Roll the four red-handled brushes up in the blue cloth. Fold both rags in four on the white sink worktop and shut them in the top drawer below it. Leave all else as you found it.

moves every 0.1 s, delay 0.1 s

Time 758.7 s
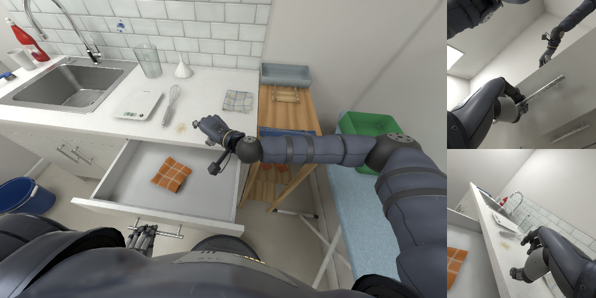C555 R481606343462580546442440556036t515511624i515582625m506543574r491540566l479539559e594572298 L439654271515521597496598479000t517458623i521450624m507453623r488449621l474442609e386604225 E509554

R514495533499509500500e498491504
R513499535499508500500e497495503
R513500536499507501500e496499502
R513501537500507501500e494499503
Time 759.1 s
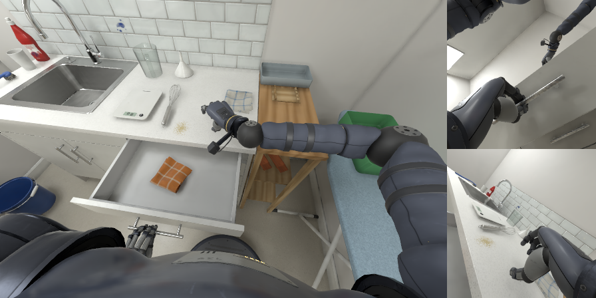C555 R487603358468581550451441564036t515511624i515582625m506543574r491540566l479539559e593569299 L439654271515521597496598479000t517458623i521450624m507453623r488449621l474442609e386603225 E509554

R513502536500507500500e493498504
R512501535500507500500e491497505
R512501535499507501500e490498505
R512501534499507501500e490500504
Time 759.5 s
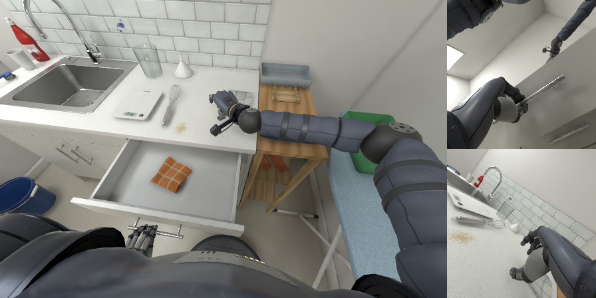C555 R493604374473581552458442569036t515511624i515582625m506543574r491540566l479539559e590568301 L439654271515521597496598479000t517458623i521450624m507453623r488449621l474442609e386603225 E509554

R512501533500507501500e488500505
R512501532500506501500
R511501531500506500500
R511500530500506500500
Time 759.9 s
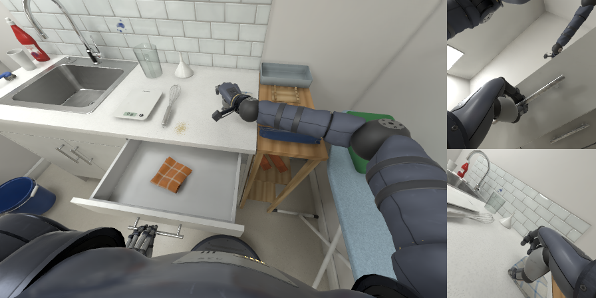C555 R498605389477581553466442574036t515511624i515582625m506543574r491540566l479539559e585567303 L439654271515521597496598479000t517458623i521450624m507453623r488449621l474442609e386603225 E509554

R510500529500506501500
R510501527500506501500
R509502526500505500500e483497505
R508503524500505500500 Lt506464478i498521488r501505498l500501500
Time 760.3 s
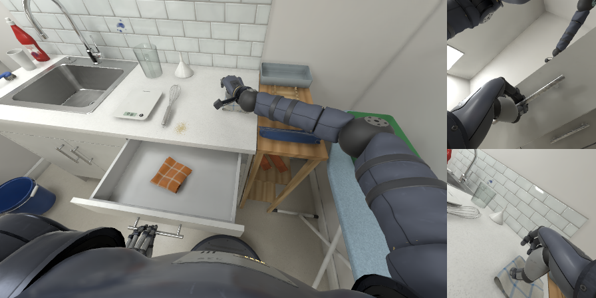C555 R502606402481582555473442577037t515511624i515582625m506543574r491540566l479539559e579567305 L439654271515521597496598479000t517458623i521450624m507453623r488449621l474442609e386603225 E509554

R508504523500504500500
R506508520
R505510519500501500500 Li499519490
R504513518
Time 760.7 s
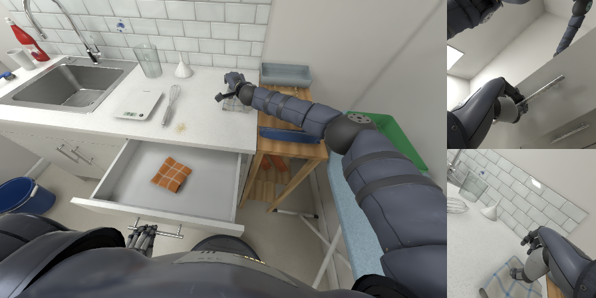C555 R505608413484582555477443579037t515511624i515582625m506543574r491540566l479539559e571567307 L439654271515521597496598479000t517458623i520450624m507454623r488449621l474442609e386603225 E509554

R503513517 Li499519490
R503514516
R503512515 Ll500502499
R502507509
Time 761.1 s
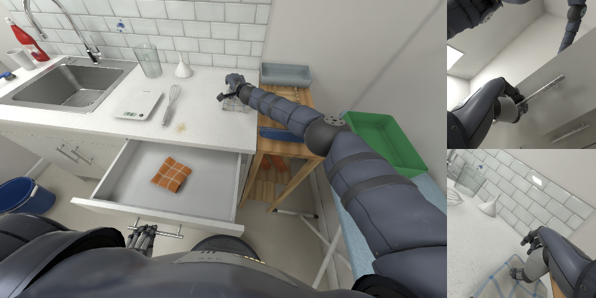C555 R507615421484582555477443579037t515511624i515582625m506543574r491540566l479539559e555570307 L439654271515521597496598479000t517458623i521450624m507453623r488449621l474442609e386603225 E509554

Ll500501500
hold
hold
Ll500502499
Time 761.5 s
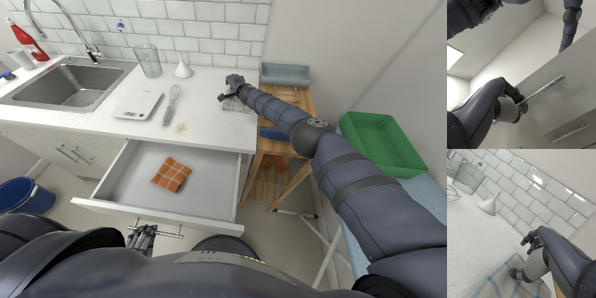C555 R507616423484582555477443579037t515511624i515582625m506543574r491540566l479539559e553571307 L439654271515521597496598479000t517458623i521450624m507453623r488449621l473442609e386603225 E509554

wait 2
R501500499 Lr501505497l500501500
R501501499
R500502499
hold
